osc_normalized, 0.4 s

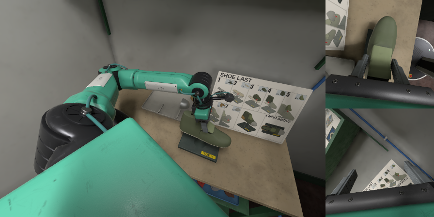R 607 -243 381, 91 40 7, 34 -67 -66, 110. L 481 181 187, 14 -29 -95, -91 -42 0, 53. Base. Head 47 49. Camera 107 57 691, 44 48 -76, 73 -68 0

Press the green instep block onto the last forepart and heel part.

[0.000, 0.000, 0.000, 0.000, 0.000, 0.000, -1.00, 0.000, 0.000, -0.042, 0.000, 0.000, 0.000, 0.21, 0.000, 0.000, 0.000, 0.000, 0.000]
